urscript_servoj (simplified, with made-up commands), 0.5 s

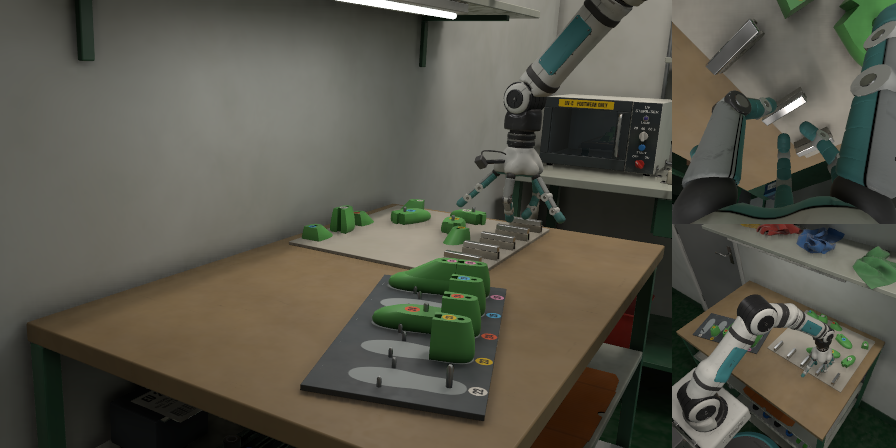R joints 17 42 96 0 41 74, 603 -161 64, 0 0 -100, 0 -100 0, 42, tips 0 -28 147, 113 -37 129, 17 24 147, -17 23 147, -110 -36 132. Torso joints 743. Base. Camera 135 1314 385, 52 -82 -23, -84 -54 3
servoj([0.2887, 0.7417, 1.6755, -0.0031, 0.7222, 1.2838])
rq_move(188)
set_thumb([0.000, -0.028, 0.147])
set_index([0.113, -0.037, 0.129])
set_middle([0.017, 0.024, 0.147])
set_ring([-0.017, 0.023, 0.147])
set_little([-0.110, -0.036, 0.132])
set_torso([0.743])
set_base([0.000, 0.000, 0.0000])

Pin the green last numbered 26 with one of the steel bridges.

servoj([0.2891, 0.7915, 1.6660, -0.0031, 0.6821, 1.2836])
rq_move(223)
set_thumb([0.000, -0.016, 0.147])
set_middle([0.011, 0.015, 0.147])
set_ring([-0.010, 0.014, 0.147])
set_little([-0.114, -0.037, 0.128])
set_base([0.000, 0.000, 0.0001])
